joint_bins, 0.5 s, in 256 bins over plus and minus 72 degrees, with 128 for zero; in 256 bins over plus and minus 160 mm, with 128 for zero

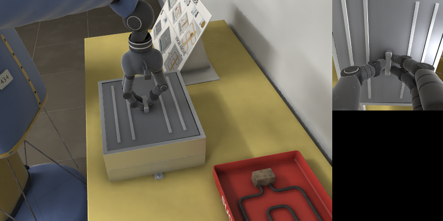R joints 139 31 -120 119 -68 36 -23, 627 -126 958, -2 1 -100, -96 -28 2, 7, tips 0 -14 175, 15 16 177, -15 16 178. Torso joints 443. Camera 795 -887 1580, -11 75 -65, 99 10 -5

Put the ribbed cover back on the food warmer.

127 126 127 127 128 128 128 0 128 116 136 128 139 134 128 138 133 128
